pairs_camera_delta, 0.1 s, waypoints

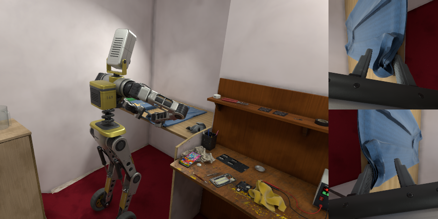R -15 109 1641, 25 22 94, 22 -96 17, 44. L -140 65 1752, 78 42 47, -52 85 10, 44. Base. Camera 1492, 6 -95 -32

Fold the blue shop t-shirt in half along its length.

R: position x=+0 y=+7 z=+0 rotation rx=+0.2 ry=+0.1 rz=-0.3 grip=-24 | L: position x=-3 y=+6 z=+3 rotation rx=+0.0 ry=+0.1 rz=-0.4 grip=-22 | base forward=-1 left=+0 turn_left=+0.0
